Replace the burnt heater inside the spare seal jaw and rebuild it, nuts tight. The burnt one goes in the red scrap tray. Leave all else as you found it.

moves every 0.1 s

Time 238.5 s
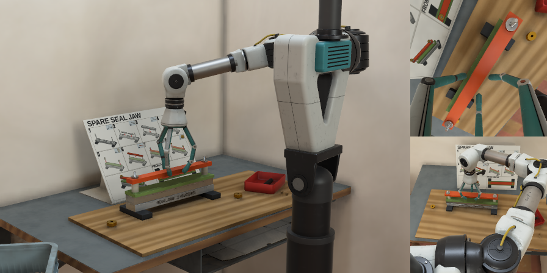C512 R474637731498600499569501428059t500460699i529518699m471518699e560543753

R500491499500498500500t500504500
R500481498500495500500t500504500i496497500m504497500
R500470498501490500500t500508500
R497465494501485500500t500505500i496497500m505497500
R491466488501482500500t500505500i496498500m504498500
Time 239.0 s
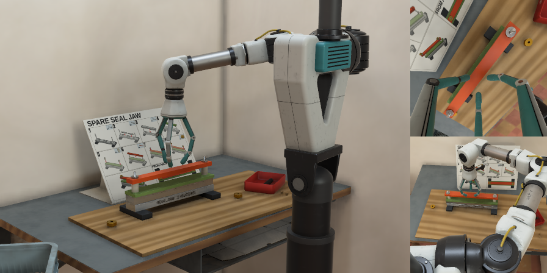C512 R474628731497600499577501436047t500469700i526515699m475514700e561540753

R482474477500481500500t500503499i496498499m504498499
R471483465500480499500t500510498i489494497m511494497e468492486
R462490455500479500500t500502500i498499500m502499500
R456493449501478500500i503502501m497502501
R454494445501477500500
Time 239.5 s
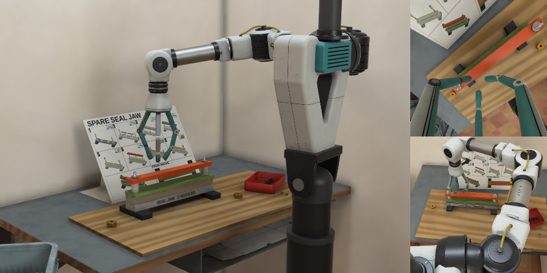C512 R461622716498600499592501460038t500474699i522513699m478513699e548537747

R453494444501477500500
R452494444501477500500
R452495444501477500500
R453499445501477500500
R455506446500477500500
